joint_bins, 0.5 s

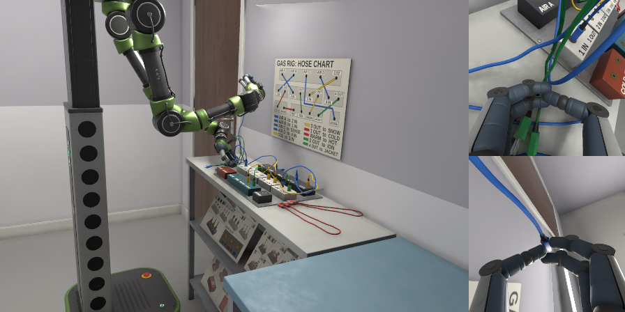R joints 3 6 103 84 -43 -126, 605 -60 1280, 20 84 50, -94 2 34, 0, tips 0 -9 129, 12 11 131, -12 -2 129. L joints -12 22 48 64 -96 20, 535 -63 863, 16 -69 -71, -85 -46 26, 0, tips 0 2 127, 12 -2 129, -12 -2 128. Torso joints 744. Base. Camera -272 -1547 1334, 47 85 -24, 88 -47 3

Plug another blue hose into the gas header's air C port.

127 133 144 105 125 159 0 128 128 128 128 128 128 128 128 128 128 128 128 128 128 128 0 128 128 128 128 128 128 128 128 128 128 128 128 128
